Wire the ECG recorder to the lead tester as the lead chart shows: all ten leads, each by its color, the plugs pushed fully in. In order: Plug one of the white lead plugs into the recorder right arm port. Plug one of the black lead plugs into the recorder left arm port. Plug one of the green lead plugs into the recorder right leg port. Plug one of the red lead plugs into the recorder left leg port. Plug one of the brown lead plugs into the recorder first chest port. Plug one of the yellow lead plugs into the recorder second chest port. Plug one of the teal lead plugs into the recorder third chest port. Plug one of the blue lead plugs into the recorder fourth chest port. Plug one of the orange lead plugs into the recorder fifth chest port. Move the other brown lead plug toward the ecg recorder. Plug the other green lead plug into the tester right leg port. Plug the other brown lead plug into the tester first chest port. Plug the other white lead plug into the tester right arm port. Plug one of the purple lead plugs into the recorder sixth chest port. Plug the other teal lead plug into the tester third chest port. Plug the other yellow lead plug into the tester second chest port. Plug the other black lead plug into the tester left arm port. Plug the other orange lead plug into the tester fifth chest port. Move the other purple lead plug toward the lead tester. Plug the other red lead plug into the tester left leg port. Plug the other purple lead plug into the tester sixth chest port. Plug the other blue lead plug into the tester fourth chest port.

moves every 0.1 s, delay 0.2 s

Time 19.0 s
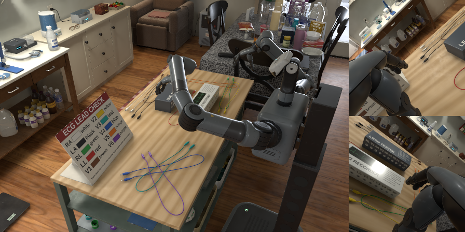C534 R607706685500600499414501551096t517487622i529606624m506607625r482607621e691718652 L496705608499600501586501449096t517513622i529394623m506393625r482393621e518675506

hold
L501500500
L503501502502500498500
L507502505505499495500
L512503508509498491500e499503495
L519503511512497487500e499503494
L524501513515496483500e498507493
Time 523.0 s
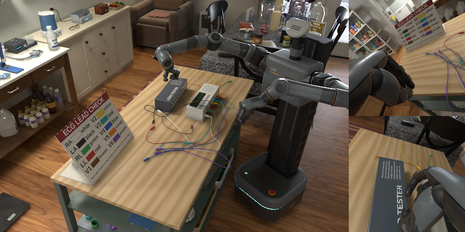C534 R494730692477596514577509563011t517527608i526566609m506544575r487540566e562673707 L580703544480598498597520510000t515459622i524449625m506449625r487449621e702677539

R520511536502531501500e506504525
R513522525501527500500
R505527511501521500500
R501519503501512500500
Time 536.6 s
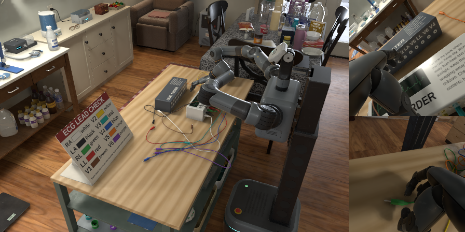C534 R601772767528595517523510403011t517527608i526566609m506544575r487540566e634704723 L549747683500600500591500459096t517531611i531377612m506375612r480375609e543695585

L501504502
L501507503501500500500
L501508504
L502509505
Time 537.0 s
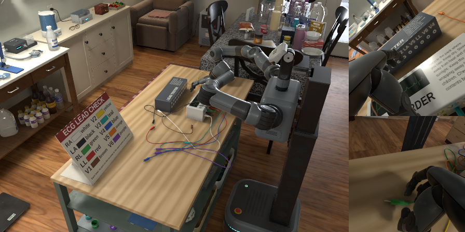C534 R601772767528595517523510403011t517527608i526566609m506544575r487540566e634704723 L549748683500600500591500459096t517531611i531377612m506375612r480375609e543696585

L502512503
L500514501
L499514500
L500512499
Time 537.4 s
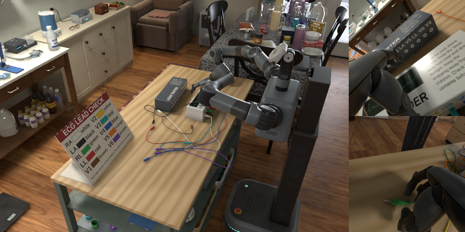C534 R601772767528595517523510403011t517527608i526566609m506544575r487540566e634704723 L550753685500600501591500459096t517531611i531377612m506375612r480375609e543698587

L501509499
L501506500e501500502
L500503500e501497501
hold
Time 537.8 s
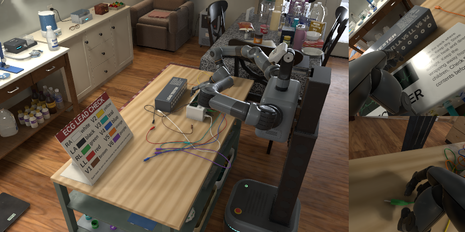C534 R601772767528595517523510403011t517527608i526566609m506544575r487540566e634704723 L550757685500600501591500459096t517531611i531377612m506375612r480375609e543701587

hold
L500500500
Lt500500502i500503502m500502502r500502502
Lt500496505i499505504m500505504r500504504
Lr500505504
Lt500496503i499504504m500505504r501505504
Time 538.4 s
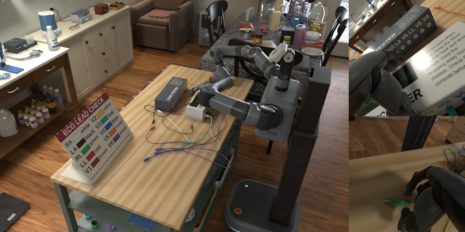C534 R601772767528595517523510403011t517527608i526566609m506544575r487540566e634704723 L550758685500600501591500459096t517531611i531377612m506375613r480376609e543700587

Lt500497501i499505503m500505503r501506504
Li499506504m500505504r501506504
Lt500498500i499507504m500505503r501506504
Li500503502m500505503r501506503
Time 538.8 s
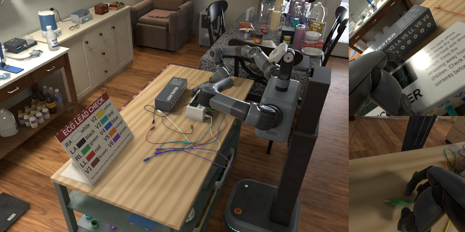C534 R601772767528595517523510403011t517527608i526566609m506544575r487540566e634704723 L550758685500600501591500459096t517526616i530383617m506382618r481382615e543700587

Lt500496501i500500499m500506503r501506503
Lt500495502i500500499m500505503r501506503
Lt500495503m500505503r500499500
Lt500495503i500499500m500499500r500500499
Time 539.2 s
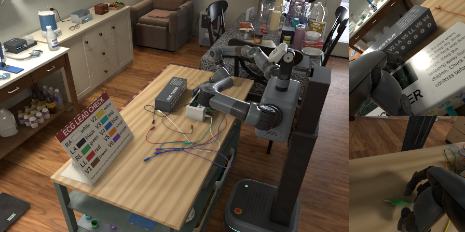C534 R601772767528595517523510403011t517527608i526566609m506544575r487540566e634704723 L549758685500600501591500459096t517523617i530386619m506388622r482389619e543700587

Lt500495503m500499499
Lt500495503i500499500
Lt500495502r500499500
Lt500493502i500505502m500504501
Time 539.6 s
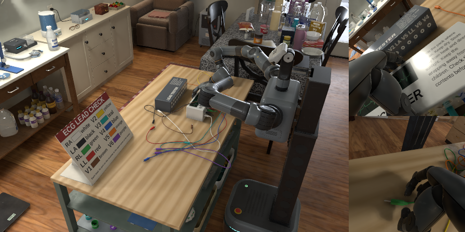C534 R601772767528595517523510403011t517527608i526566609m506544575r487540566e634704723 L549758685500600501591500459096t517517620i530385618m506388623r482388618e543700587

Lt500482504i499511504m500508502r500502501
Lt500472504i499517505m500512502r500506502
Lt500470504i499516505m500512502r500507502
Li499515505m500512502
Li499515505m500512502
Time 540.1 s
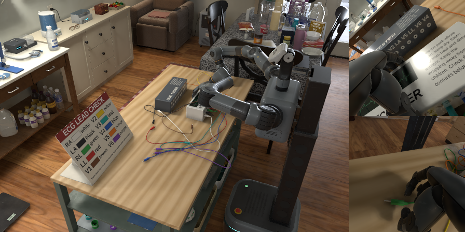C534 R601772767528595517523510403011t517527608i526566609m506544575r487540566e634704723 L550758685500600501591501459096t517511622i530388619m506389623r481388618e543700587

Li499515505
Li499515505
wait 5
L500495499
L500490499
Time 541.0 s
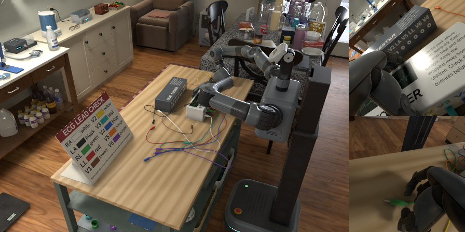C534 R601772767528595517523510403011t517527608i526566609m506544575r487540566e634704723 L550758685500600501591501459096t517511622i530388620m506389623r482389618e543700587

L502490498
L505490496
L509490494500499500500t501471504i499515505m500511502r500504501
L513490493
